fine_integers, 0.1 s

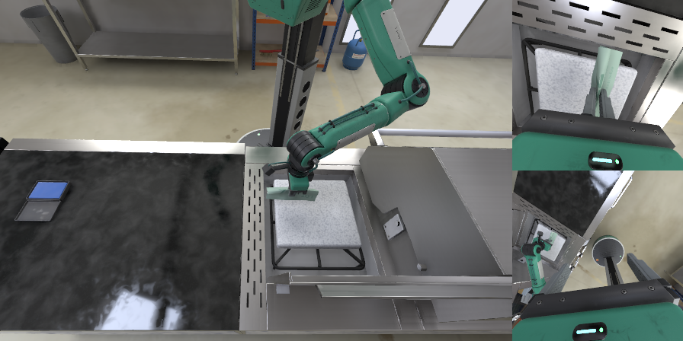R 543 91 1520, 0 0 -100, 0 -100 0, 110. L 516 494 967, 0 0 -100, -68 -73 0, 8. Camera 886 671 1623, -43 -39 -82, -71 71 3
54309,9136,151970,31413,12,-27,11000,51626,49422,96730,-29193,11526,-46,785

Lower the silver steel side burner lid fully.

54281,9169,151977,31419,12,-4,11000,48791,53991,96703,-29116,11779,-36,889
